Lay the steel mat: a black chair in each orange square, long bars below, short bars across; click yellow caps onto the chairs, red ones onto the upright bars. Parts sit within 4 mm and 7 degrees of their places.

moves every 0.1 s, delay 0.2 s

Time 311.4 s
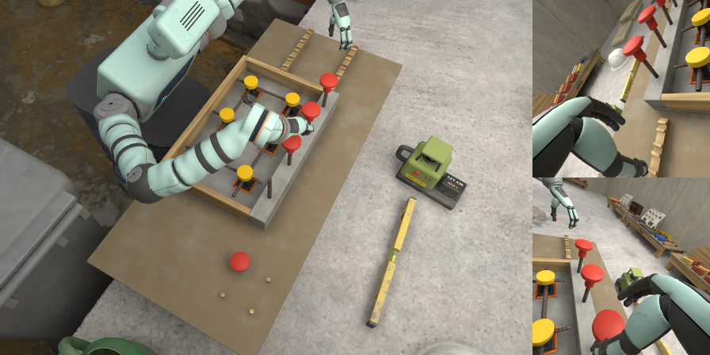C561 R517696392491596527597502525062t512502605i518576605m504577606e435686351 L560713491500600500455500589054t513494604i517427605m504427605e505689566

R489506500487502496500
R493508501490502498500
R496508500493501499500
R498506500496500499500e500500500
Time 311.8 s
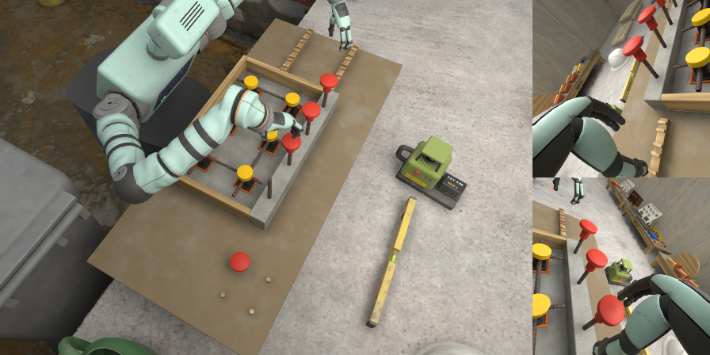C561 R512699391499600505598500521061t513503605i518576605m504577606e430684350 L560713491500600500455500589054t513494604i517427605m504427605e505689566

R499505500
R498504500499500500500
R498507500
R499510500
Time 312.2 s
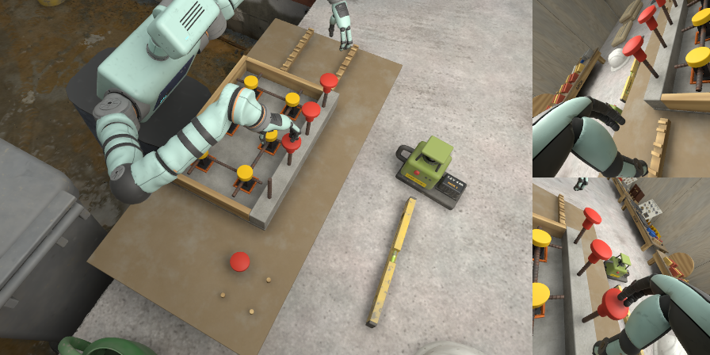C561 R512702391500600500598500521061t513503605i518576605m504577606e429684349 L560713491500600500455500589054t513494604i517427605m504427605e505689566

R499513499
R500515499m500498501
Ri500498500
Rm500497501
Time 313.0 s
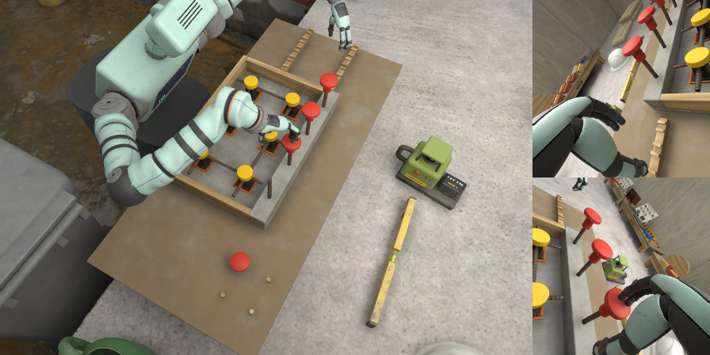C561 R511703391504600500598496521062t513503605i518577605m503577604e428686348 L559713491500600500455500589054t513494604i517427605m504427605e506689566

R500504499i500503501
R500495499m501501502
R499485499i500502500m501502502
R496478496500502502500
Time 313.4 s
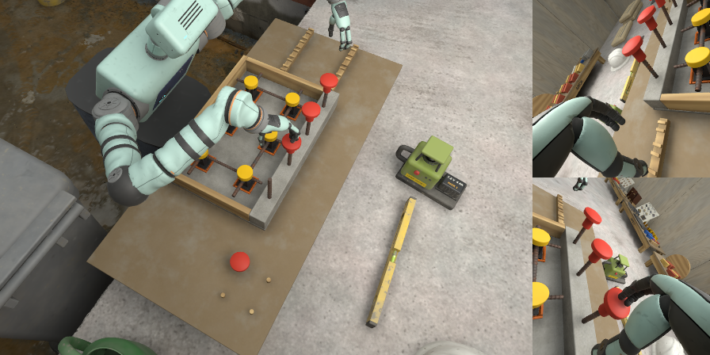C561 R512703390502600500598498521067t513499605i518579606m504577606e429685349 L560713491500600500455500589054t513494604i517427605m504427605e506690566

R491477490500505501500m500501499
R486483479500508501500
R483491468500510500500
R480501459500513500500m499500499
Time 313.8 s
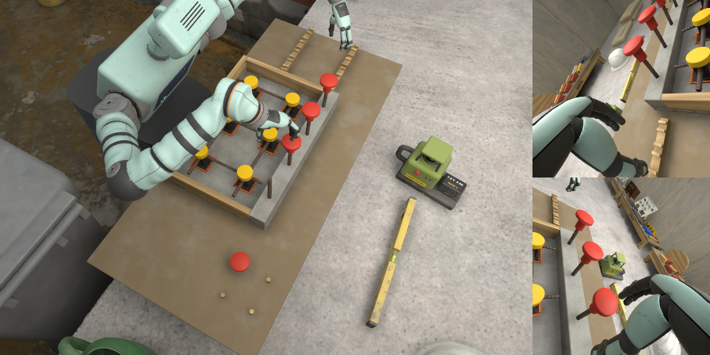C561 R509694385500600500599500514068t513499605i518580606m504579606e426681349 L559712491500600500455500589054t513494604i517427605m504427605e505689566

R479510456500516500500
R480517456500517500500
R482522458500518500500
R484526459500518501500
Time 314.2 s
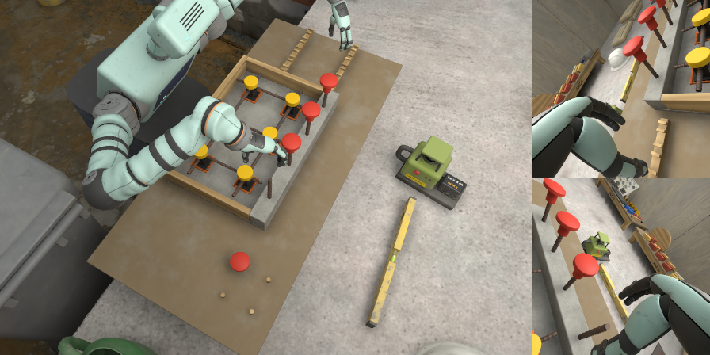C561 R500698367500600500600500491068t513499605i518580606m503579605e413684344 L560712491500600500455500589054t513494604i517427605m504427605e505689566

R486528461499518501500
R487529461499518500500
R487530461500518500500
R488530461500518500500
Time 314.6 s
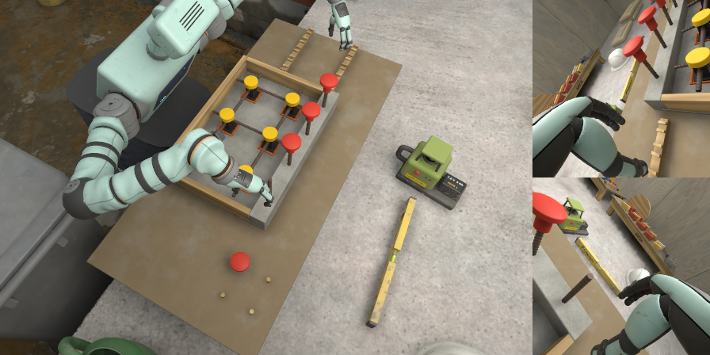C561 R494711349500600500593500464068t513499605i518580606m503579605e402688341 L560712491500600500455500589054t513494604i517427605m504427605e505689566

R489531461499517500500
R490530464499515500500
R491527468500512500500
R493524475500509500500e500504499
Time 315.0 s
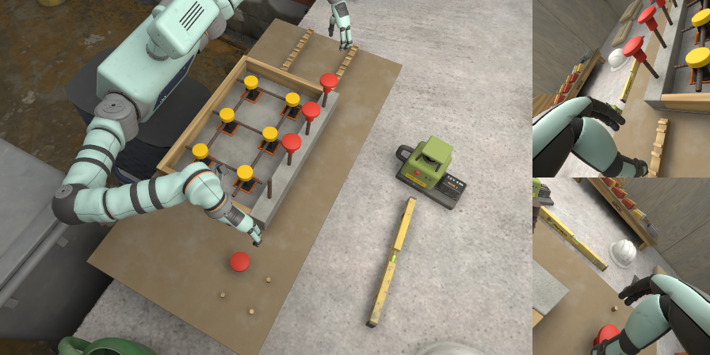C561 R490725331500600500581500441068t513499605i518580606m503579605e396692340 L560712491500600500455500589054t513494604i517427605m504427605e505689566

R494519481499507500500
R496512489499505500500
R498508495
R499503498500501500500
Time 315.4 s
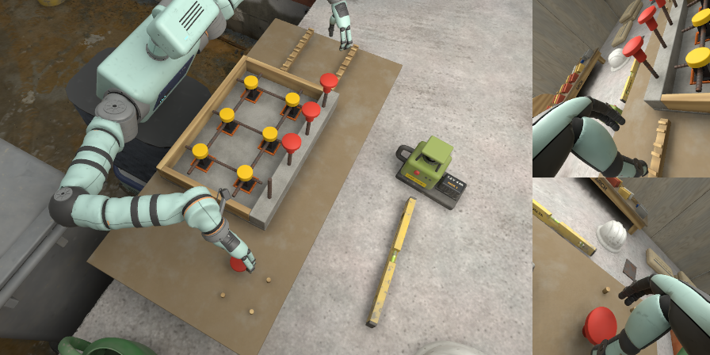C561 R487734322500600500574500432068t513499605i518580606m503579605e395694340 L559712491500600500455500589054t513494604i517427605m504427605e505689566

R499500500
hold
hold
hold
hold
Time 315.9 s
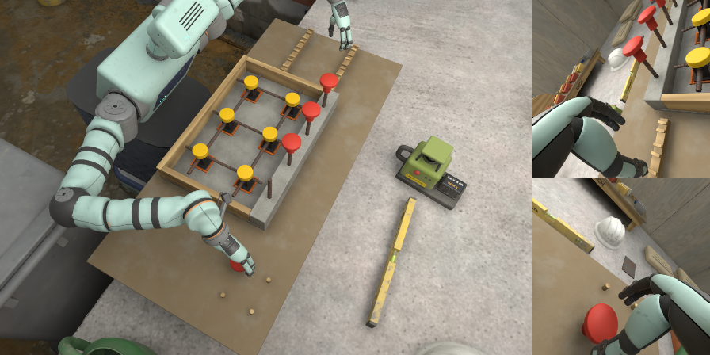C561 R487736322500600500573500432068t513499605i518580606m503579605e395694340 L560712491500600500455500589054t513494604i517427605m504427605e505689566

R500498501
hold
R500498501
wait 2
R499502501t500502500i500499500m500497500
R499507501t500504500i500497500m500495500
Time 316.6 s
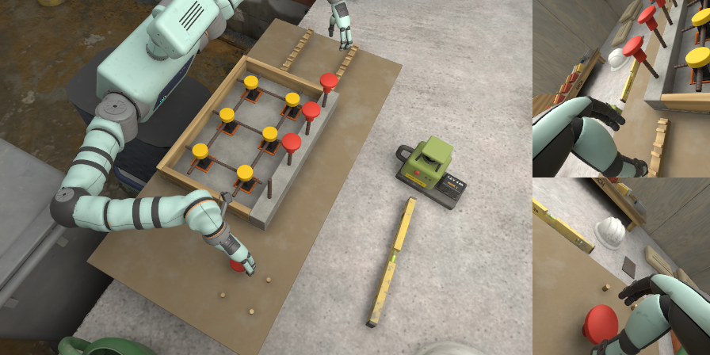C561 R488735322500600500573500432068t513499605i518580606m503579605e395694340 L560713491500600500455500589054t513494604i517427605m504427605e505689566

R499511501t500504500m500495500
R499512501t500504500i500497500m500495500
R499510501t500504500i500497500m500495500
R499506501t500504500i500497500m500495500
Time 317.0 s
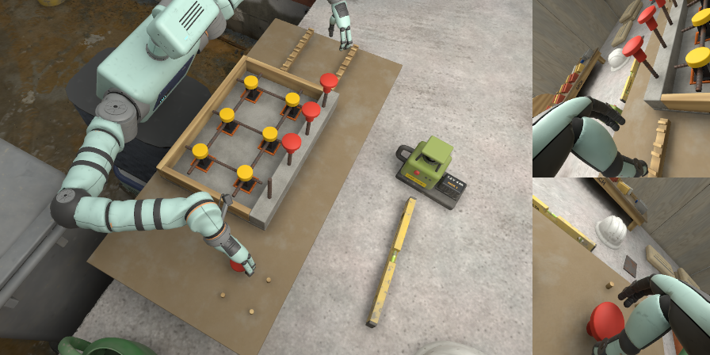C561 R488740322500600500573500432061t513503605i518577606m503574605e395695339 L560713491500600500455500589054t513494604i517427605m504427605e505689566

Rt500504500i500497500m500495500
Rt500504500i500497500m500495500
Rt500504500i500497500m500495500
Rt500504500i500497500m500495500
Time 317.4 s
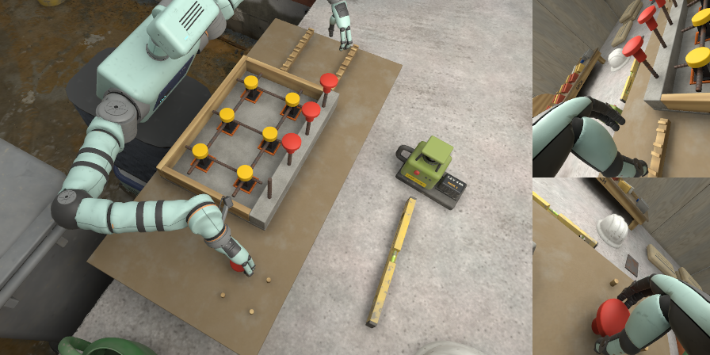C561 R488742323500600500573500432052t513507605i518574606m503568605e395696339 L560713491500600500455500589054t513494604i517427605m504427605e505689566

Rt500499500i500497500m500501500
Ri500496500m500501500
hold
Ri500496500
Ri500495500
Rt500507499i500496499m500497499
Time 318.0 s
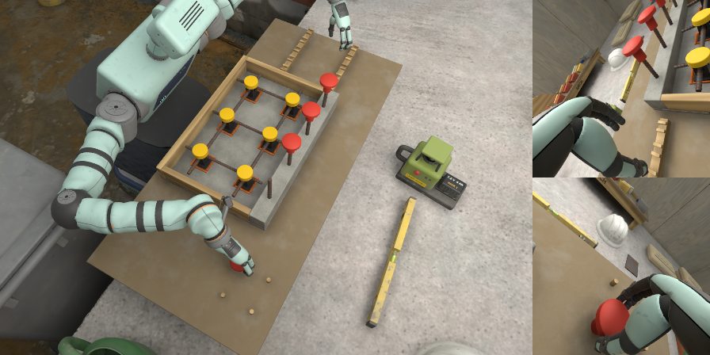C561 R488742322500600500573500432050t513507605i518569606m503568605e395696339 L560713491500600500455500589054t513494604i517427605m504427605e505689566

R499495500t501521497i500488498m500493498
R499489501t502533492i499480495m500489497
R499480502500499499500t502535491i499477494m501488497
R501472504500496499500t503536490i499475494m501486497
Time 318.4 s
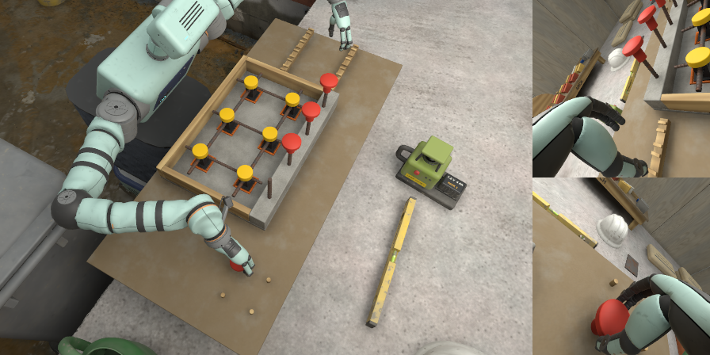C561 R488741322500600500573500432045t513509604i518567605m503567605e395695339 L560713491500600500455500589054t513494604i517427605m504427605e505689566

R506464511500492500500
R510460520500487500500
R514459526500484500500
R516460530500482500500t502533492i500478495m500488498
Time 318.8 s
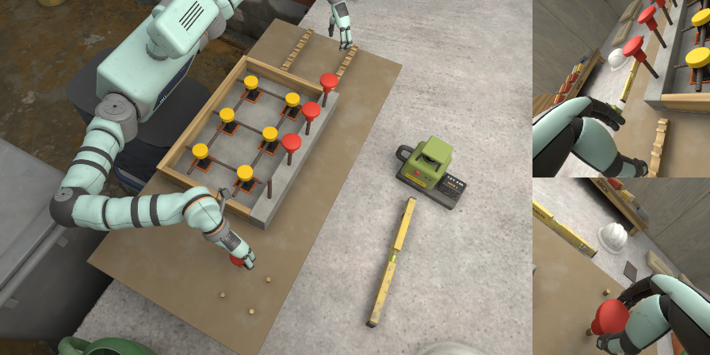C561 R490728326500600500579500439044t513510604i517566605m503566605e397693340 L559712491500600500455500589054t513494604i517427605m504427605e505689566

R516462532500481500500t503537490i500476494m500487497e522488504
R516464532501481500500e523488505
R516465533501481500500t503537489e526491505
R515467535500481500500
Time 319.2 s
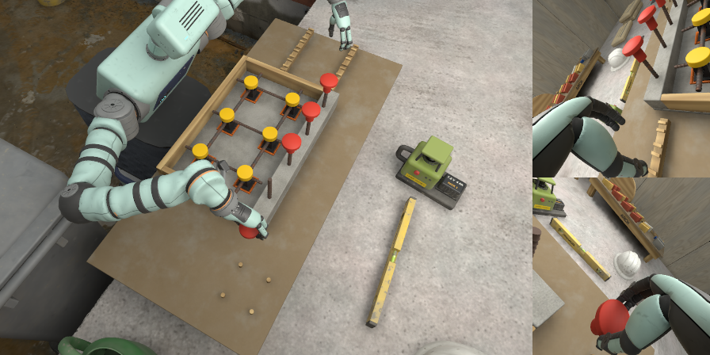C561 R497711339500600500593500463044t513509605i518566605m503565605e405688342 L560713491500600500455500589054t513494604i517427605m504427605e506690566

R514471538500482499500
R513477539500484499500
R510485535500488500500
R507493529500491500500t503533491i499478495m501488497
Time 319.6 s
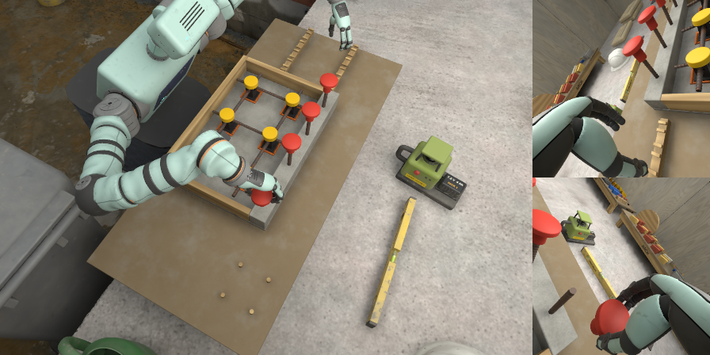C561 R504698355500600500600500490044t513510605i519566605m503565605e415684344 L560713491500600500455500589054t513494604i517427605m504427605e505689566

R503500519501494500500t502526495i499483497m501491498
R500503509501497500500
R499502503
R499500501
